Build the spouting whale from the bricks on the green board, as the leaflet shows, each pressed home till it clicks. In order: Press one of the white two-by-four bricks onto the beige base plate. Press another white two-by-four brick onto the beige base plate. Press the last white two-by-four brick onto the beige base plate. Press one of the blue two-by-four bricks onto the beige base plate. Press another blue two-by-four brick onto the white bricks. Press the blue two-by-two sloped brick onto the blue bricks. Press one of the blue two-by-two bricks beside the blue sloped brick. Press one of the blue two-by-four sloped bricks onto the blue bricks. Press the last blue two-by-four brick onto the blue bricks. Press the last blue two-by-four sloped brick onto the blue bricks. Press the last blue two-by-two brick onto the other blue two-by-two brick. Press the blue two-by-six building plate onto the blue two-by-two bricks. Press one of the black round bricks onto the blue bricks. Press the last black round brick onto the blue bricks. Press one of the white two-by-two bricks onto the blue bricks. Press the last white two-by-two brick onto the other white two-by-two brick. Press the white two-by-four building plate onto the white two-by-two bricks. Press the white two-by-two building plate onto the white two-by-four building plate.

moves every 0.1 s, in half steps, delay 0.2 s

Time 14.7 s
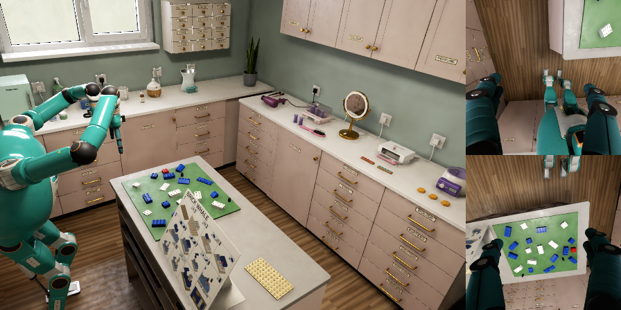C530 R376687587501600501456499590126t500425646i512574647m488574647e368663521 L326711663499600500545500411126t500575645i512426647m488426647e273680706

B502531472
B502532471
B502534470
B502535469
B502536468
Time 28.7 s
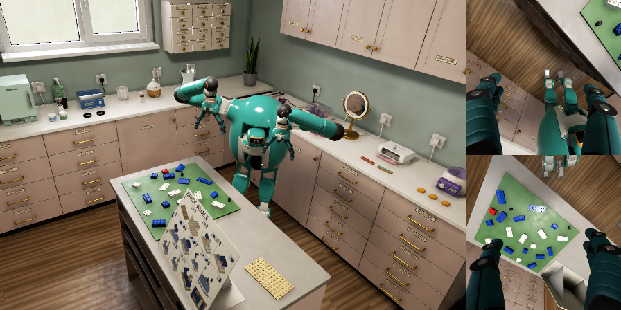C530 R479687636500600499596500470126t500425646i512574647m488574647e437663688 L568711620500600501404500529126t500575645i512426647m488426647e637680629

hold
hold
B502502500
B505505501
B510509502
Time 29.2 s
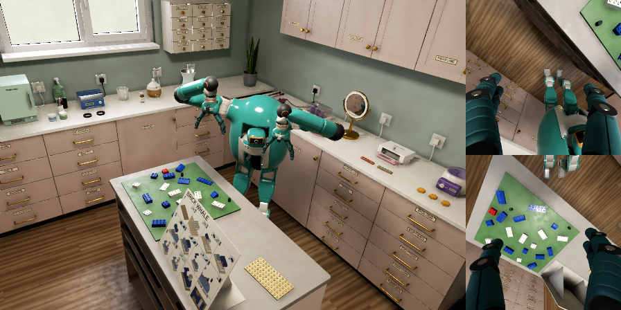C530 R479687636500600499596500470126t500425646i512574647m488574647e437663688 L568711621500600501404500529126t500575645i512426647m488426647e637680629

B514513504
B518517504
B522520505
B526523506
B528526507
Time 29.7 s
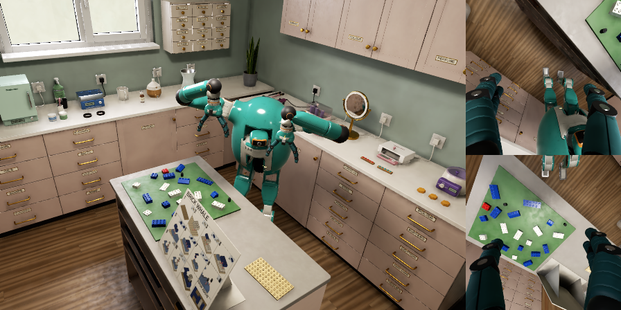C530 R484687627500600499596499471126t500425646i512574647m488574647e441663680 L574711612500600500404500528126t500575645i512426647m488426647e641680623

B531529507
B534532507
B536534508
B538535509
B540537509
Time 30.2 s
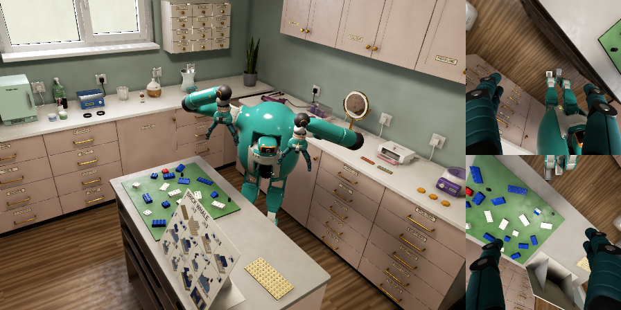C530 R497687604500600499597500474126t500425646i512574647m488574647e452663658 L587711592500600500403500525126t500575645i512426647m488426647e653680605

B541539509
B542539510
B542539510
B542539510
B541538509
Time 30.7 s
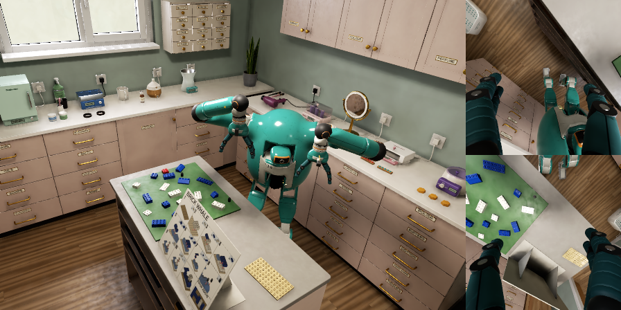C530 R515687575500600499597500478126t500425646i512574647m488574647e468663628 L605711567500600501402500522126t500575645i512426647m488426647e671680583

B540537509
B539537509
B537535508
B535532508
B532530507
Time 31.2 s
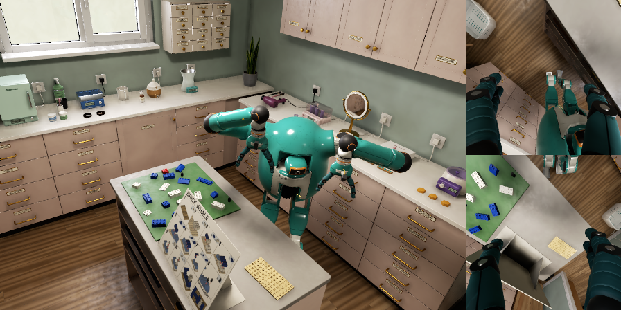C530 R534687547500600499598500481126t500425646i512574647m488574647e485663598 L624711542500600501402500518126t500575645i512426647m488426647e690680560

B529527507
B526524506
B523521505
B520518504
B515514504
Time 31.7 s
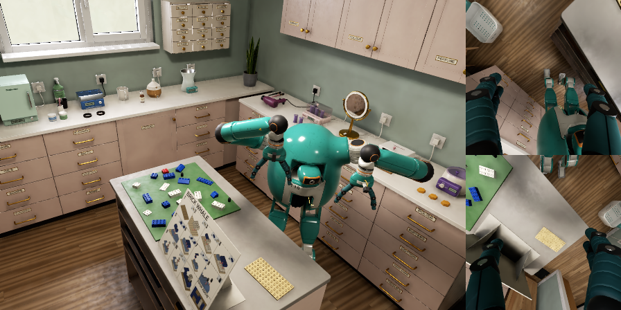C530 R548687527500600499599500483126t500425646i512574647m488574647e499663575 L639711524500600501401500516126t500575645i512426647m488426647e704680543

B511510503
B507506501
hold
hold
hold
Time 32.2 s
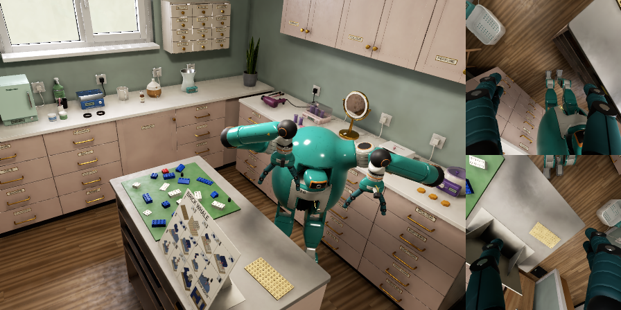C530 R554687519500600499599500484126t500425646i512574647m488574647e505663565 L645711517500600501401500515126t500575645i512426647m488426647e711680535

hold
hold
hold
hold
hold
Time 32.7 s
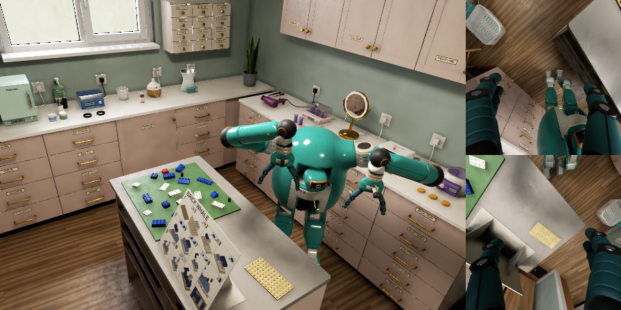C530 R554687520500600499599500484126t500425646i512574647m488574647e505663566 L644711517500600501401500515126t500575645i512426647m488426647e711680535

E498500
E484500
E457500
E423500
E392500
E370500
E360500
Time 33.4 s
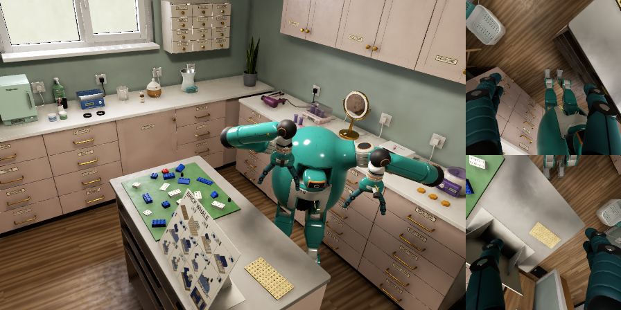C530 R554687519500600499599500484126t500425646i512574647m488574647e505663565 L644711517500600501401500515126t500575645i512426647m488426647e711680535

E362500
E378500
E406500
E442500
hold
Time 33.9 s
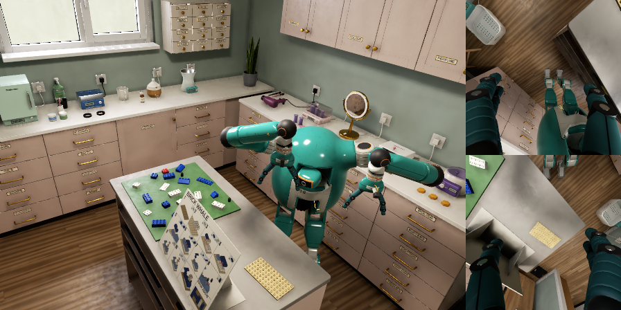C530 R554687520500600499599500484126t500425646i512574647m488574647e505663565 L644711517500600501401500515126t500575645i512426647m488426647e711680535

hold
hold
hold
hold
hold
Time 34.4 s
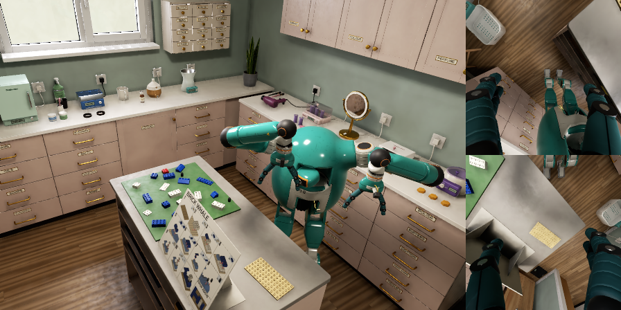C530 R554687520500600499599500484126t500425646i512574647m488574647e505663565 L644711517500600501401500515126t500575645i512426647m488426647e711680535

R486512515500498500500t500503500i500497500m500497500e480502517
R469524532500496500500t500512500i500489500m500489500e459506535
R447536551501494498500i500488500m500488500e438520553
R432548564501492498500t500510499i500489499m500489499e426524572
R422558574501492498500t500507499i500490499m500490499
R417562581501492498500t500506500i500489500m500489500
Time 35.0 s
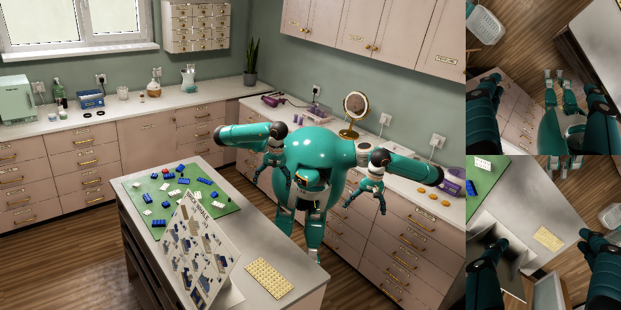C530 R546693528501600499599499488110t500436646i512563647m488563647e498665572 L644711517500600500401500515126t500575645i512426647m488426647e711680535

R416560582501490498500t500506500i500488500m500488500
R415562584501490498500t500506500i500487500m500487500
R415564584501490498500t500507500i500488500m500488500
R416562582501490498500t500508500i500488500m500488500
R416562582501490498500t500509500i500495500m500495500
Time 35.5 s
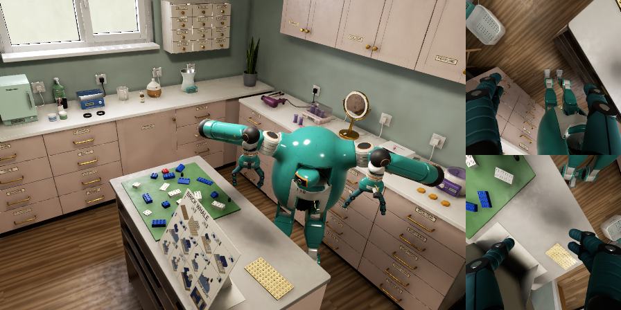C530 R524710550502600499600498497084t500445646i512546646m488546646e479672603 L644711517500600501401500515126t500575645i512426647m488426647e711680535

R416562582501490498500t500509500i500495500m500495500
R416562582500490500500t500509500e532484631
R416562582500490500500t500509500e538488616
R416562582500490500500t500504500i500494500m500494500e544488602
R416560582500490500500t500502500i500499500m500499500e544488585
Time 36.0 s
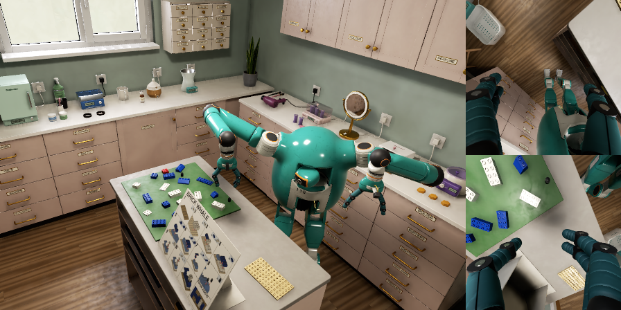C530 R501727572503600500600497506063t500458646i512537647m488537647e481668642 L644711517500600501401500515126t500575645i512426647m488426647e711680535

R416562582501490498500t500505499i500496499m500496499e541492568
R415562581500490500500t500502500i500502500m500502500e535496553
R417566578500490500500e527500538
R427568571500490500500e515502524
R449566552502492501500e502504507
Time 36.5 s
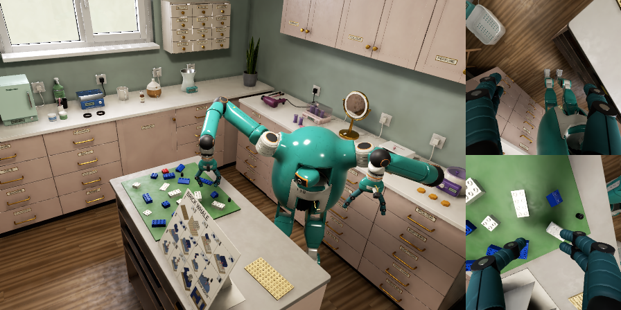C530 R478744595505600500599495515054t500463645i512534646m488534646e492666664 L644711517500600501401500515126t500575645i512426647m488426647e711680535

R466556532500494503500
R485544514502496501500
R496530505
R502516501
R500504500
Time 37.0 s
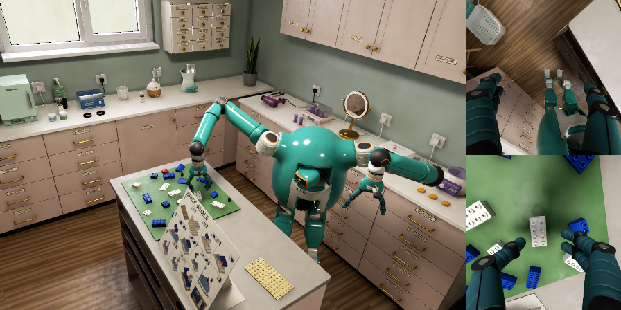C530 R468758605505600501598495521056t500463646i512536647m488536647e493667666 L644711517500600501401500515126t500575645i512426647m488426647e711680535

hold
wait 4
R494506495
R490514490
R492526491
R495532496
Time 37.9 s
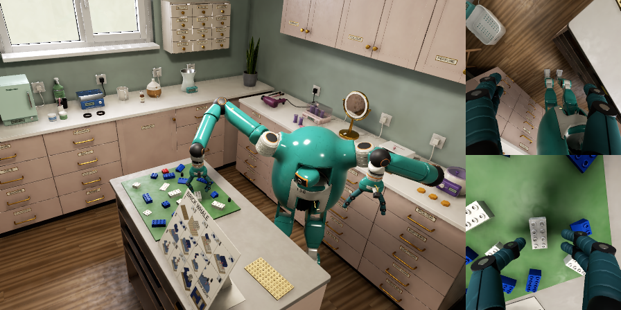C530 R467761605504600501598495521056t500463646i512536647m488536647e492667664 L644711517500600501401500515126t500575645i512426647m488426647e711680535

R500522500
R502506501
hold
hold
R500508500t500504500i500496500m500496500
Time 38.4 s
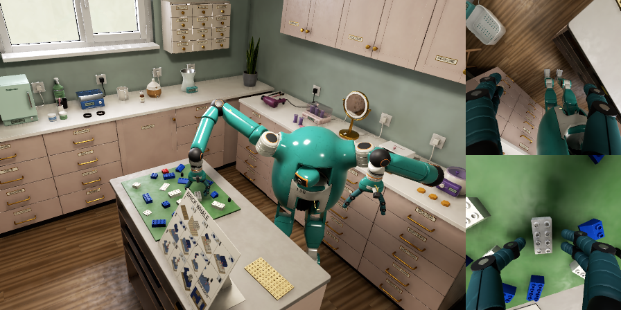C530 R466766604504600501598495521056t500463646i512536647m488536647e489668661 L644711517500600501401500515126t500575645i512426647m488426647e711680535

R500516500t500512500i500488500m500488500
R500512500t500512500
R500504500t500512500i500488500m500488500
Rt500509500i500492500m500492500
Rt500507498i500495499m500495499
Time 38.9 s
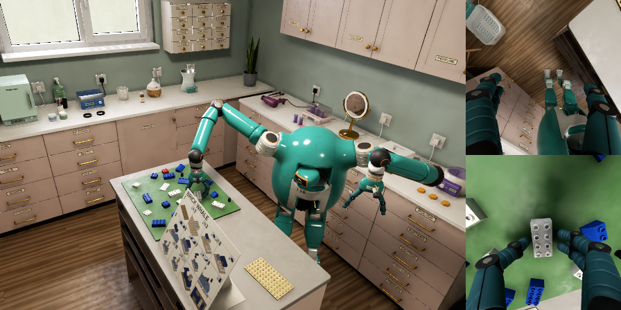C530 R466768604505600501598495521044t500469646i512530647m488530647e489668660 L644711517500600501401500515126t500575645i512426647m488426647e711680535

Rt500515495i500489497m500489497
Rt500523490i500483494m500482494
Rt500523490i500481493m500481493
Rt500524490i500480493m500480493
Rt500523490
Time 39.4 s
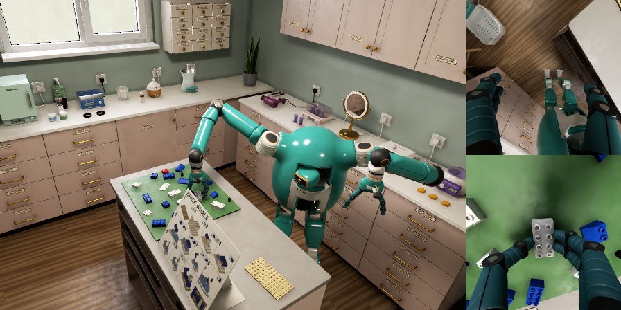C530 R466769604504600501598495521026t500479645i512522647m488522647e489668660 L644711517500600501401500515126t500575645i512426647m488426647e711680535

hold
R500494500
R500466500
R500434500e522498531
R500418500
R500418500
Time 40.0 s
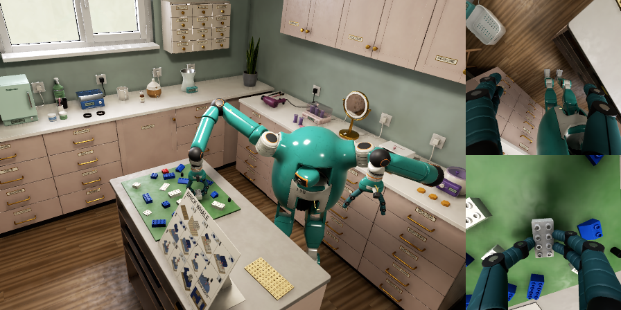C530 R466763604504600501598496521025t500479645i512522646m488522646e490668661 L644711517500600501401500515126t500575645i512426647m488426647e711680535

R500418500
R498424499
R498452499
R500484500
hold
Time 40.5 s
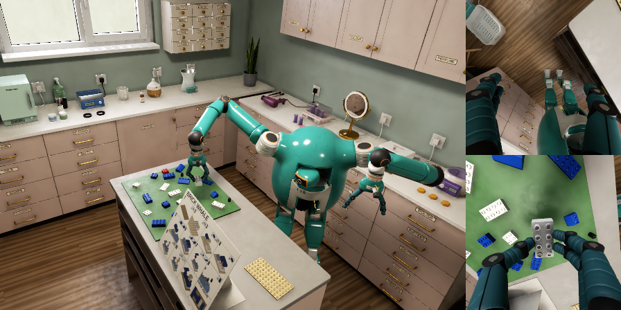C530 R466743604504600501598496521025t500479645i512522646m488522646e496666668 L644711517500600501401500515126t500575645i512426647m488426647e711680535

hold
R500500500500498500500
R500500500500492500500
R499500502500484500500e504486495
R499500502500474500500e508470489
R500498500500466500500e512460484
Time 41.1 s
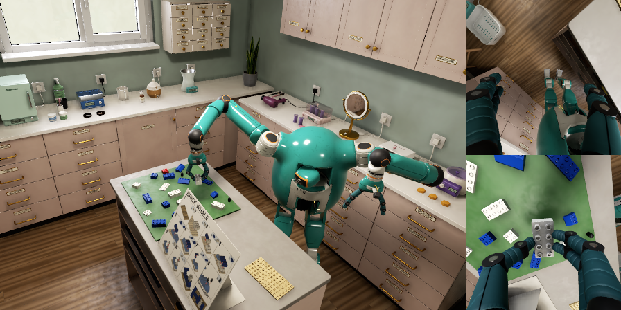C530 R466741604504600501597495523025t500479645i512522646m488522646e496666668 L644711517500600501401500515126t500575645i512426647m488426647e711680535

R503498500500462500500e513458480
R500500500500462500500e512460477
R500502500500466500500e510466477
R501502498500474500500e507474480
R501500498500484500500
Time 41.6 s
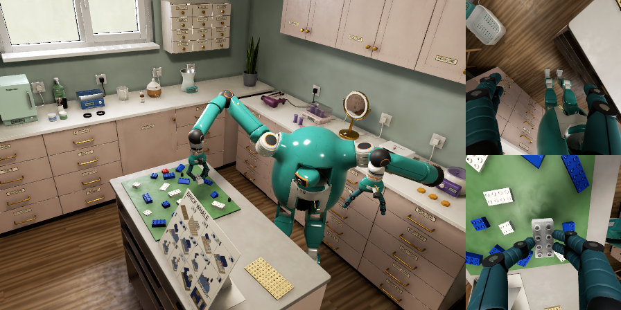C530 R466741604504600503586495551025t500479645i512522646m488522646e499656663 L644711517500600501401500515126t500575645i512426647m488426647e711680535

hold
hold
B500500501
B502500509
B505499522
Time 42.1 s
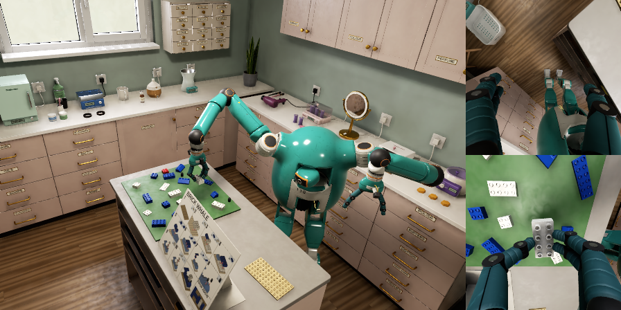C530 R467741604503600503578495562025t500479645i512522646m488522646e499653661 L644711517500600501401500515126t500575645i512426647m488426647e711680535

B507499531
B507499528
hold
hold
hold
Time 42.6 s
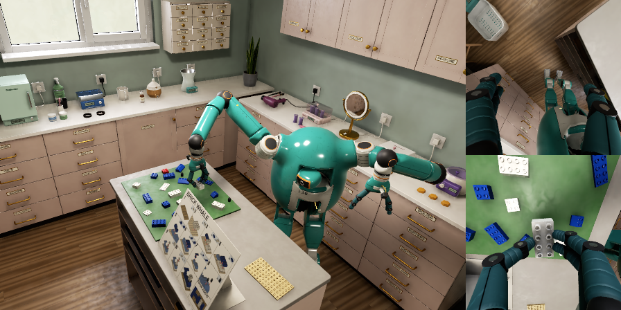C530 R468741590503600504573495568025t500479645i512522646m488522646e496653650 L652711517500600501400500507126t500575645i512426647m488426647e717680540

hold
hold
R501500496
R512500484
R525500466
